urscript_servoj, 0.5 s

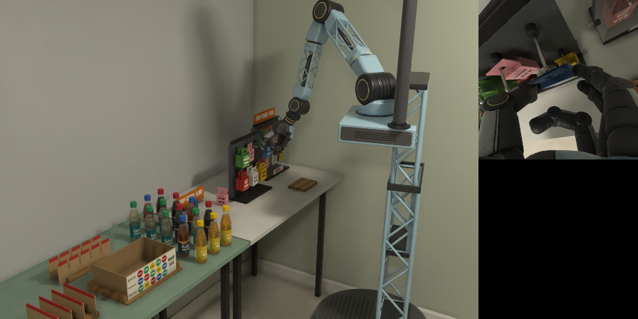R joints 49 50 21 132 -13 -25 107, 592 -212 1033, 53 4 -85, -58 -72 -39, 58, tips 0 -37 176, 30 33 179, 0 45 178, -30 -26 119. Torso joints 783. Base. Camera -190 2467 1901, 32 -90 -31, -94 -33 0
servoj([0.8565, 0.8738, 0.3598, 2.3023, -0.2263, -0.4314, 1.8759])
rq_move(157)
set_thumb([0.000, -0.037, 0.176])
set_index([0.030, 0.033, 0.179])
set_middle([0.000, 0.045, 0.178])
set_ring([-0.030, -0.026, 0.119])
set_torso([0.783])
set_base([0.000, 0.000, 0.0000])

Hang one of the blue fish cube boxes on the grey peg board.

servoj([0.8328, 0.8917, 0.3674, 2.2304, -0.2057, -0.3922, 1.8750])
rq_move(182)
set_thumb([0.000, -0.031, 0.175])
set_index([0.030, 0.021, 0.176])
set_middle([0.000, 0.044, 0.178])
